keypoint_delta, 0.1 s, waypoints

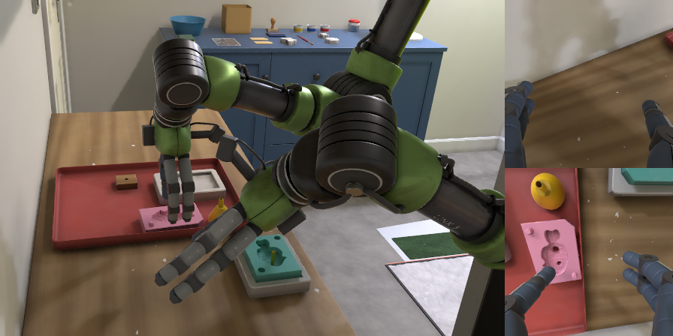R -102 454 798, 4 99 -12, 33 -13 -93, 81, tips 0 -50 145, 12 48 146, -12 49 146. L -46 366 518, -74 67 -9, 11 25 96, 126, tips 0 75 145, 12 -74 147, -12 -74 147. Base. Camera 532, 3 43 90, 100 -6 0

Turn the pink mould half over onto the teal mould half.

R502508501501499497498500505t500500500i500500501m500500500 L500500500 B500501500
